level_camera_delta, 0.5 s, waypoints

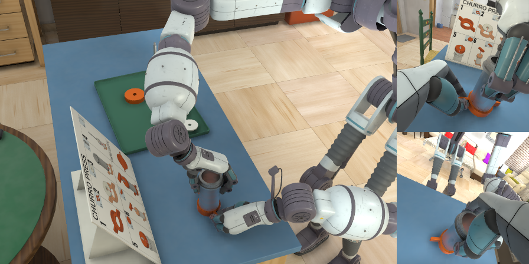R 59 968 839, 2 100 1, 99 -2 10, 52, tips 21 21 153, 34 93 154, 9 92 154. L 86 1046 794, -46 70 55, 77 0 64, 0, tips 21 -48 153, 24 -70 155, 8 -56 78. Base. Camera 1065, 2 67 74, 100 -3 0

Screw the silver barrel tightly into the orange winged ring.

R498502500498611500485t503526495i498485498m500487497 L500500500500501500500t501488496i502514495m500500500 B500500500
